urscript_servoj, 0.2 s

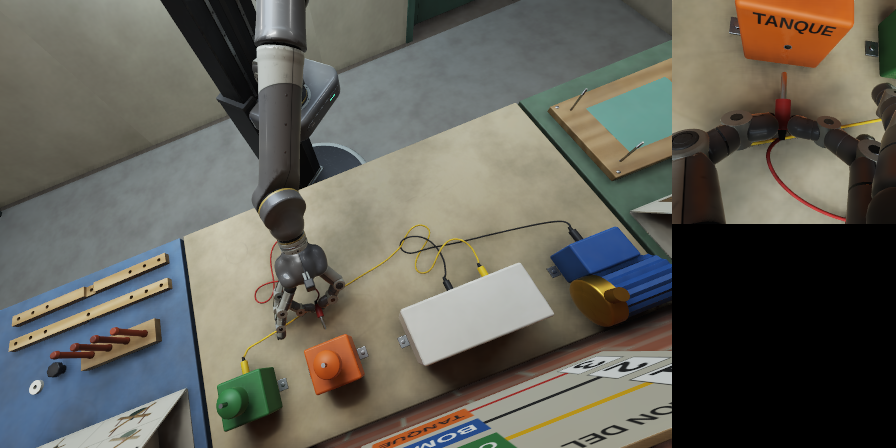R joints 14 30 -45 109 61 25 13, 496 -518 48, 40 -46 -79, -62 -78 14, 8, tips 0 -18 158, 30 94 177, 0 14 160, -30 94 176. Torso joints 613. Base. Camera 687 -518 761, -33 26 -91, 85 50 -16
servoj([0.2489, 0.5208, -0.7775, 1.8993, 1.0611, 0.4284, 0.2355])
rq_move(242)
set_thumb([0.000, -0.018, 0.158])
set_index([0.030, 0.094, 0.177])
set_middle([0.000, 0.014, 0.160])
set_ring([-0.030, 0.094, 0.176])
set_torso([0.613])
set_base([0.000, 0.000, 0.0000])

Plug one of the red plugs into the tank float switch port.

servoj([0.2508, 0.5171, -0.7729, 1.9031, 1.0678, 0.4224, 0.2283])
rq_move(255)
set_thumb([0.000, -0.011, 0.155])
set_middle([0.000, 0.003, 0.154])
set_ring([-0.030, 0.093, 0.177])
